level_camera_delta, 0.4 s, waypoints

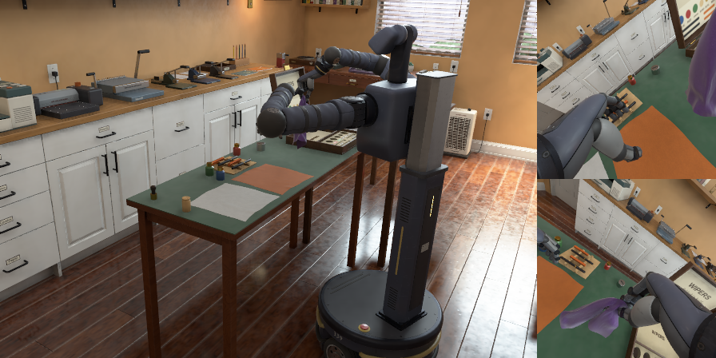R 168 442 2089, -5 100 -8, -87 0 49, 0, tips 15 37 125, 24 49 125, 5 48 126, -10 43 56, -22 42 51. L 33 546 1901, 12 99 12, 69 0 -73, 69, tips 15 -5 125, 21 -88 125, 4 -89 125, -13 -89 122, -27 -88 110. Base. Camera 1510, 1 37 93, 100 -3 0

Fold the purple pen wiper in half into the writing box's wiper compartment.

R500500500t504532485i494484493m499484490r500500500l500500500 L500500500500500500501t500500500i500500500m500501500r500500500l499496499 B500500500
